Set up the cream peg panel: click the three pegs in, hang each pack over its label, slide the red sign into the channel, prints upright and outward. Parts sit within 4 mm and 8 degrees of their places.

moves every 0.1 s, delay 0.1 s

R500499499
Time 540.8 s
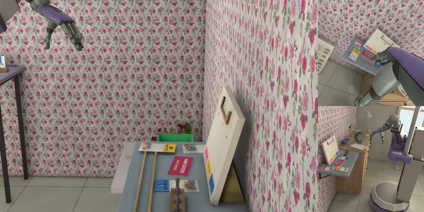C517 R426554585500600500598500479093t515490622i521603619m504605623r487605619l472601598e389516567

B499502500
B498509500
B496518500
B495526500
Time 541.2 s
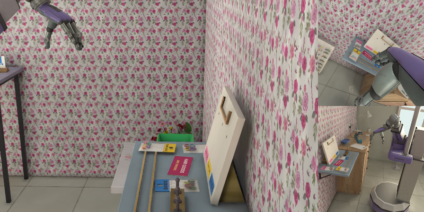C517 R426553588500600500598500479093t515490622i521603619m504605623r487605619l472601598e389515569

R500500500 B493534500
B491541500
B490547499
B489551499
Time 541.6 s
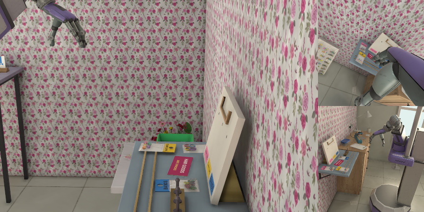C517 R426554604500600500598500479093t515490622i521603619m504605623r487605619l472601598e390516583

B488555500
B487556500
B487557500
B488557500
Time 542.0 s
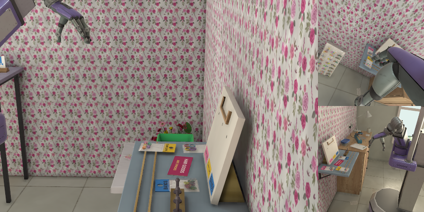C517 R426554629500600500598500478093t515490622i521603619m504605623r487605619l472601598e390516607

B489555500
B489551499
B490547499
B491542500
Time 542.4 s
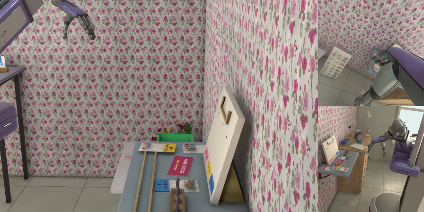C517 R427554652500600500598500478093t515490622i521603619m504605623r487605619l472601598e390516631

B492535500
B494527500
B496518500
B498509500
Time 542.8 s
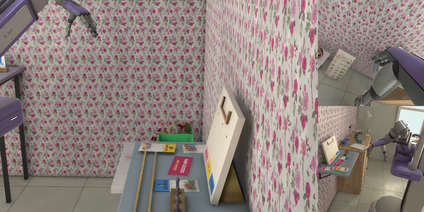C517 R427554667500600500598500478093t515490622i521603619m504605623r487605619l472601598e390515647

hold
hold
hold
hold
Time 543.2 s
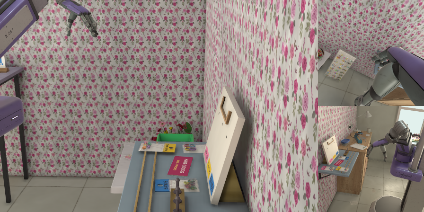C517 R427554668500600500598500478093t515490622i521603619m504605623r487605619l472601598e390515650

hold
Rr500499500
Ri501500500m501500500r500482503l500494503
Ri502500500m502500500r501452496l501474507
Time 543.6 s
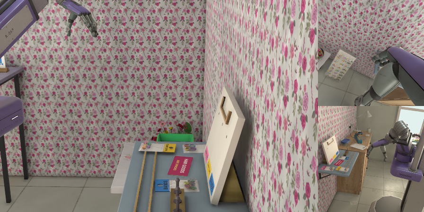C517 R427554668500600500598500478093t515490622i521603619m504605623r487604620l472601599e390516650

Ri502500500r502438475l507445495
Rr503448462l509441475
Rr503472463l508459467
Rr501491483l504485477
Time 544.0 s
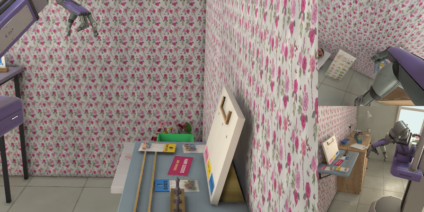C517 R427554668500600500598500478093t515490622i523603619m506605623r490537593l478541589e390516650

Rr501498495l503496489
R501499498t500502500i500499501m500498500r500499495l502499495
R508501495500500501500t500505500i500496502m500495500l501499497
R516503492499499502500t500508500i500493502m500492500r500499496
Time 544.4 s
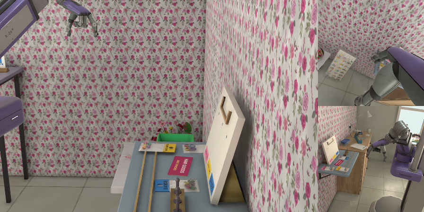C517 R427554668500600500598500478093t515491622i523603619m506604623r491532580l482533571e390516650

R529505486498499503500t500510500i500491503m500490500
R539508480498499503500t500511500i500490502m500489500
R545510476498498504500t500511500i500492502m500489500
R546511474498498504500t500511500i500491501m501489500
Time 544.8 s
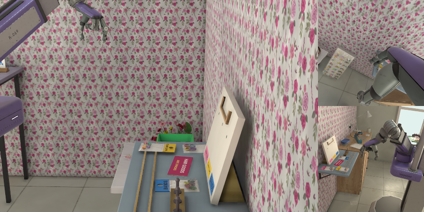C517 R441557662495600497598504480074t515503622i523592622m506592623r491532579l482532570e402517646

R546512471499498504500t500509500i500491501m501489500
R544513469499498504500t500507500i500489500m500489500
R543513466499498503500t500505500i500490500m500489500
R540513466499498503500t500505500i500492500
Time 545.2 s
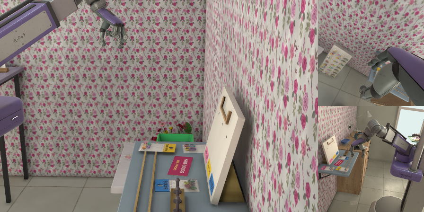C517 R461563650488599495598511483050t515514622i523580623m506578623r491532579l482532570e421520638

R539514464499499503500t500506500i500495500m500495500
R539514461500499503500t500507500i500494500m500496500
R536514460500498502500t500507500
R533513460500498502500t500501499i500495499m500496499
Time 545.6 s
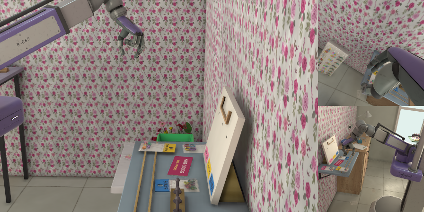C517 R478569634483598494598516485035t515521622i523572623m506571623r491532579l482532570e438524625

R532514458500498502500t501515495i499490498m499491497r500499496l501499498
R531514457501499502500t500502500i501500500m500501500r500500499l500500501
R529514455501499501500t500505499i500499500m500499500r500500499l501500500
R527514454501498501500t499495502i501505501m500505502r500500501l500501502
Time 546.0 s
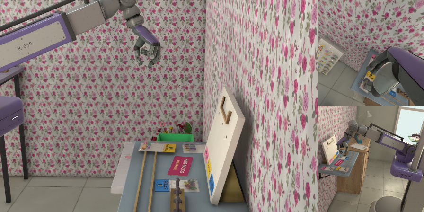C517 R492575616479598495597520488022t516529621i523566622m506567622r491531578l482532569e452528610

R524514454501498501500m500502501
R523513453501499500500
R522514451501499500500
R520514450501499500500
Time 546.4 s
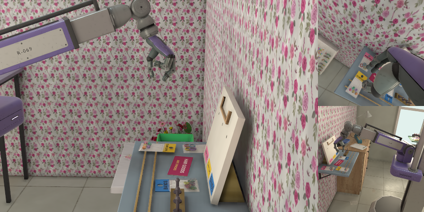C517 R503582597478597496597522491029t515526622i524570623m506569623r491531579l482533570e463533593

R518514450502499500500
R516513450
R515513448501499499500
R513514448501499498500
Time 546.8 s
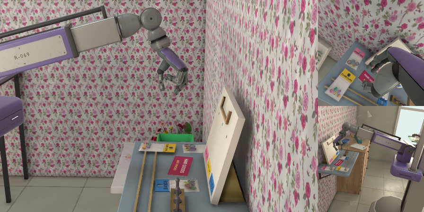C517 R511588575477597498597523493029t515525622i524570623m506569623r491531579l482533570e471538574

R510514448501499498500
R509513448501499498500
R507513448501499498500
R506513447501500497500
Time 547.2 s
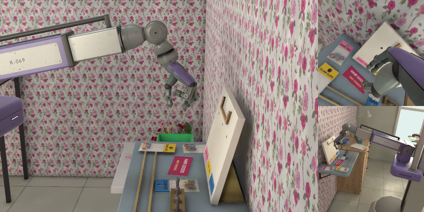C517 R517595553479598500598521495029t515525622i524570623m506569623r491531579l482533570e475544554

R504514447501500497500
R502514447501500497500
R500514446500500497500
R499513447500500496500
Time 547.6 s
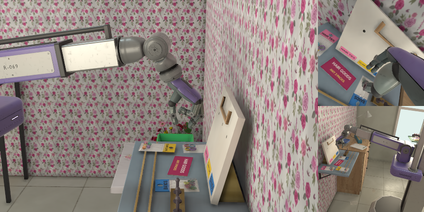C517 R519601530483599502598517496029t515525622i524570623m506569623r491531579l482533570e476550534

R497513448500500496500
R496514448500500496500
R494514448499500496500
R493514448499500496500
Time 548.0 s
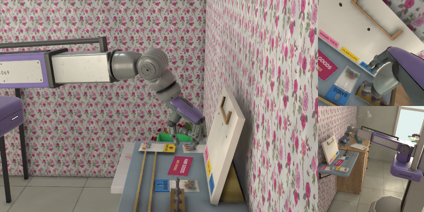C517 R519607507489599502599512496029t515525622i524570623m506569623r491531579l482533570e474556515

R492515449499500495500
R491515450498500495500
R490516452498500495500
R490515455498500495500
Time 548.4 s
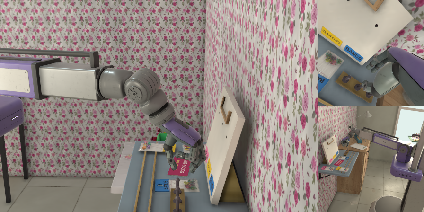C517 R516614485495600501600505496029t515525622i524570623m506569623r491531579l482533570e469563496

R492512467498500496500
R494507479498500497500
R497503490
hold
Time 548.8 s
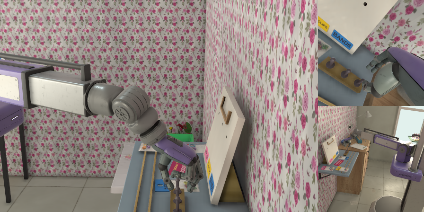C517 R514619472501600499600499496029t515525622i524570623m506569623r491531579l482533570e465569484

hold
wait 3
R498498500
hold
hold
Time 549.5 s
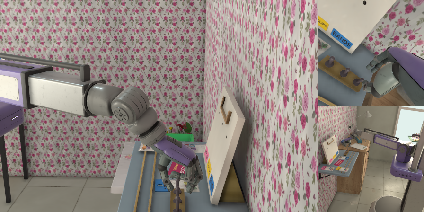C517 R513619471501600498600499496029t515525622i524570623m506569623r491531579l482533570e464569484

hold
R498503501t500504500i500496500m500496500
R496507501501500500500t500505500i500495500m500494500
R495512500t500505500i500494500
R495514500501500500500t500504500i500496500m500497500
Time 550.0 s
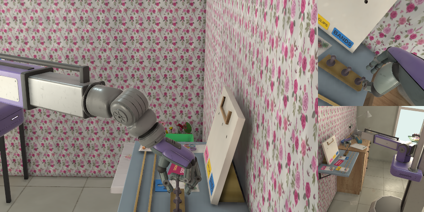C517 R513621472501600499600499496023t515528622i524567623m506566623r491531579l482533570e464571484

R497511500t501508498i499495499m500495498r500500498l501500499
R499507500t499500500i500499500m500499500r500500499l501500500
R499503500t500501500i500499500m500499500
Rt501509497i499495499m500495498r500499497l501499499
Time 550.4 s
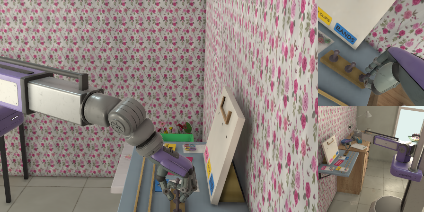C517 R512626472500600500600499496012t516534621i523561623m506561622r491531578l482532570e463575483

Rt500500501i500501500m500501500r500500499l500500501
Ri500502500
Rt499494502r500500501
Rt500500501i500499500m500500501
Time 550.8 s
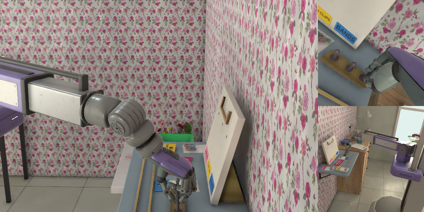C517 R511626472500600500600500496011t515535622i523562623m506561622r491531578l482532570e463575483

Rt500505500i500497500m500496501
Rt500506500m500495500
Rt500506500i500497500m500494500
Rt500505500i500496499m500494500
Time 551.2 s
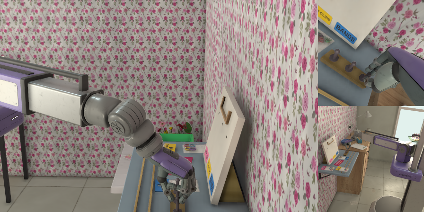C517 R511626472500600500600500496008t515537622i523560622m506559623r491531579l482532570e463575483

Rt500500499i500496499m500499499
Rt500503499i501500500m500497499r500500499
Rt501509497i500499500m500496498r500500497l501500499
Rt501509497r500499496l501499496
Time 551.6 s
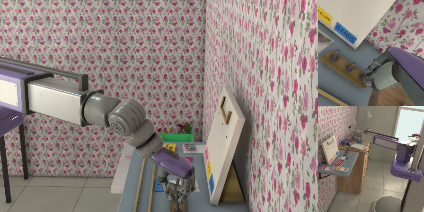C517 R511626472500600500600500496006t515537623i524558622m506557623r491531579l482532570e463575483

R499496500r500499496
R499492501t500506498i499497499m500495498r500499496l501499496
R499487501500500498500r500499496l501500497
R499482501500500496500r500499496l501500497
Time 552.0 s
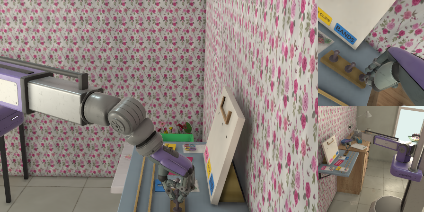C517 R511625472500600500600500496004t516539622i524559622m507557624r491530575l482531566e462574483

R498481501500500492500r500499496
R498482501500500487500
R497483502499500484500r500500497l501500499
R496485504499500482500t500507497r500500497
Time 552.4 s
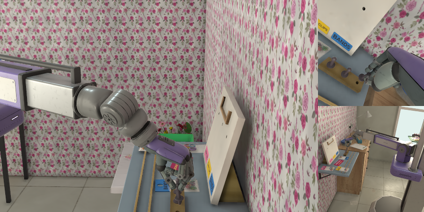C517 R512617472512599500599488496004t516538623i524559622m507557624r492529571l483531563e457571484

R496486506499500481500t500508497r500500497l501500499
R497487507499500481500t500509497m499494498r500500496l501500499
R497488508499500481500i499496499l501500499
R497489509500500481500t500508497r500500496l501500499
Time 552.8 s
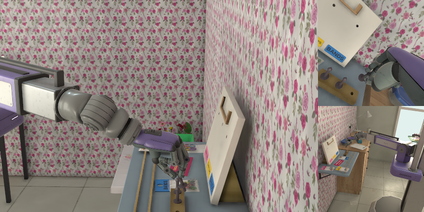C517 R511611475538592498592462497004t516539622i524559622m507557624r492529569l483531561e446574488

R498489510500500481500m500495497
R498490510499500481500
R499491511499500481500
R499492512499499480500
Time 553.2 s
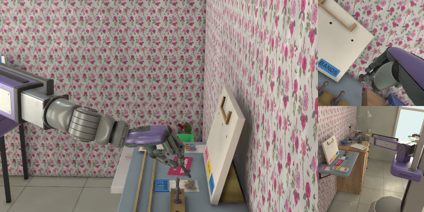C517 R511606479562578497578438497004t516539622i524558622m506556623r492529567l483531559e438581492

R500493513499499481500
R500493513499500481500
R501494513500500481500
R501494513500499480500
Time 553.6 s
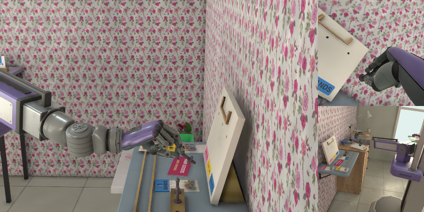C517 R512602484581558497558419498004t516539622i524558622m507557623r492529567l483531559e435590497

R502495514499499481500
R504495515499500482500
R509494520499500485500
R514493525500500489500
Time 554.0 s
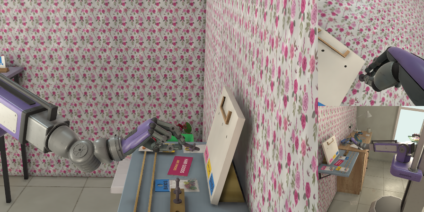C517 R513599490594534497533406499004t516539622i524558622m507557623r492529567l483531559e437601502

R523494527500500493500t499506498i500498500m500496499
R530497526r499500500l500500502
R528499518
R520501509i499497499m499495498r500500501l500500503
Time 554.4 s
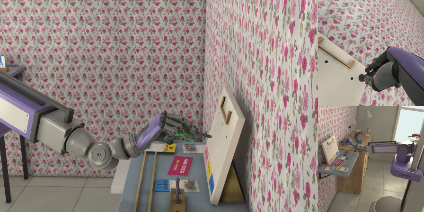C517 R523597501597523496523403499004t516539622i524559622m507557624r492529567l483531559e446604510

R510501503
Rr500500499l501500501
Rt500507498
hold
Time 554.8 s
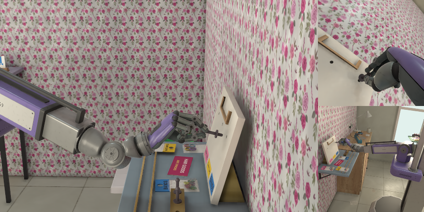C517 R529597503597523496523403499004t515539622i524559622m506557624r492529568l483531561e452605512

R499499500
hold
R500499500
R502500499500501500500
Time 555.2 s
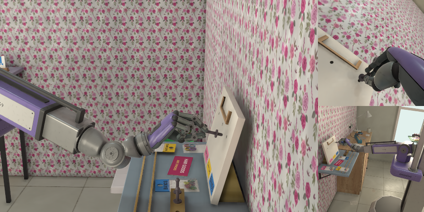C517 R528597504597523497523403499004t515539623i524559622m506557624r492529568l483530561e452605512

R504500498499503500500
R506501498499503501500
R508501498500502501500
R509501498500501500500
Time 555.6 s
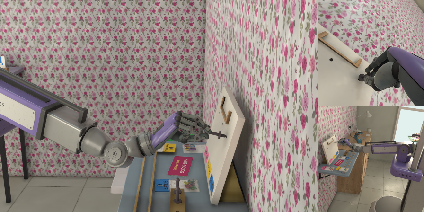C517 R531598503597524493524403499004t515539623i524559622m506557624r492529568l483530561e453605513

R509502499
R509503499t499507497i499497499r500500498
R509502499t499503498m500499499
R509502499t500502499r500500499
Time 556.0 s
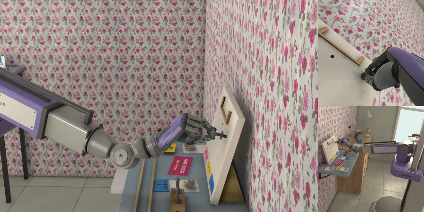C517 R535599502597524493524403499000t515542621i523558622m506553622r492529568l483530561e457606512

R508502500t501502499i500497499l501501501
R505501500t501503499i500496499
R503500500t501504499r499500498l501500500
Rr499500497
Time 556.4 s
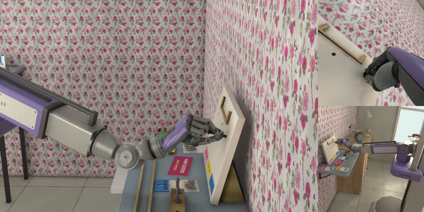C517 R538600502597524493524403499000t515542621i524557621m506553621r492529568l483531561e460607512

Rt501505498i499499500m500499500l501500499
Rr500500497
hold
R501500500
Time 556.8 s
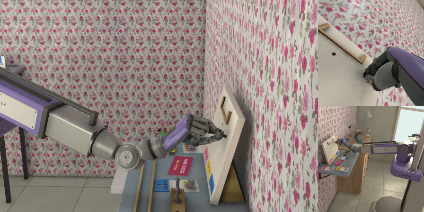C517 R538600502597524493524403499000t515543621i523558622m506553622r492529566l483531559e460607512

R502500500
R504500499
R507501499
R509502500
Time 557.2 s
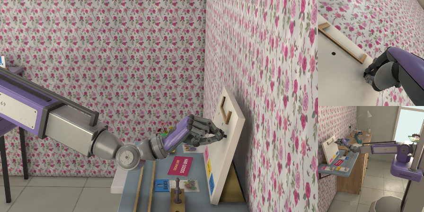C517 R538600502597524493524403499000t515542621i523557622m506552621r492529566l483531559e461607512

R511502500
R511502500
R514503499
R515504499
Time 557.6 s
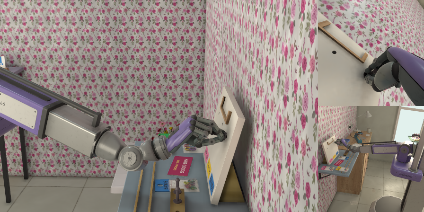C517 R540600502597524493524403499000t514541621i523557622m506551621r492529566l483531559e463608512

R513503499
R513503499
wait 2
R511503499
R509502499
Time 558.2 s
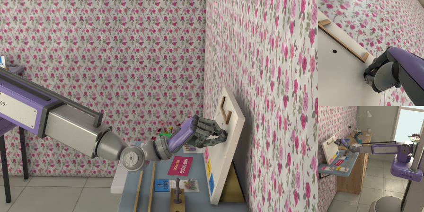C517 R541600502597524492524403499000t514541620i523557622m506550620r492529566l483531559e464608512

R505501500
R501499500
R499498500
R498498500
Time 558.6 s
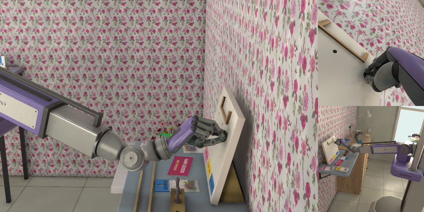C517 R541600502597524492524403499000t514541621i523557622m506551621r492529566l483531559e463608512

R498498500
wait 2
Rt501503499i500499500r500500499l501500500
Rt499500500i500499500r500500501l501500500
Rt500499500i500501500r499500500l500500501
Rm500501500r499500500l500500501
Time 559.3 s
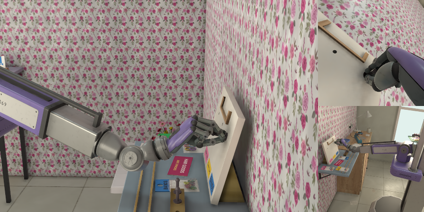C517 R540600502597524493524403499000t515540621i523557622m506551621r492529567l483531559e463608512

Rt500499499i500502500m500502500r500500499l500501500
Ri500502500m500503500l501500500
Rt500495500i500505501m500507501r501500500
Rt500491501i500510501m500515501r500500504l500500502
Rt500488501i500513501m500519501r499500506l500499506
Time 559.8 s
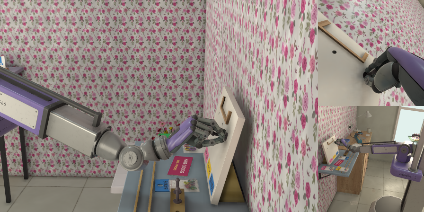C517 R540600502597524493524403499004t515538621i523560622m506554621r492529567l483531559e463608512

R499499500i500508500m500511501l500501508
Ri500503500r499502507l500501508
Ri500499499
R496498500t501499500i500498500l500502504
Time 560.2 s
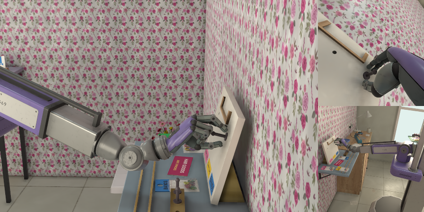C517 R540600502597524493524403499029t514527622i523571623m506570623r492530574l482531566e463608512

R492497500m501499500r500501501l500501502
R485496500l500501502
R477494501500499501500
R474495499499496502500
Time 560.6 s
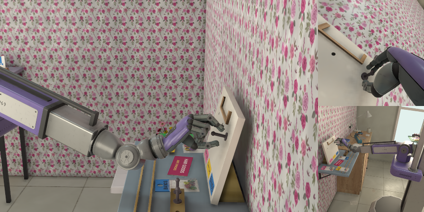C517 R537599502597524493524403499028t515526622i523569623m506569623r491531578l482532569e460607512

R476497496498493505500
R481501493498490508500
R485504490499488511500
R488506489499488513500
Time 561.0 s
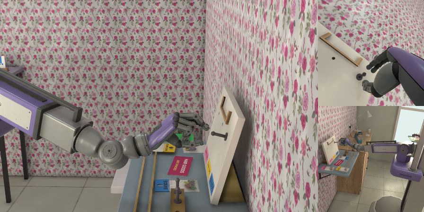C517 R527599501595531501531405504028t515526622i523569623m507569623r491532578l482532570e450603507

R489507489499489515500
R491507490499491516500
R492508490499492517500
R492507490499494518500
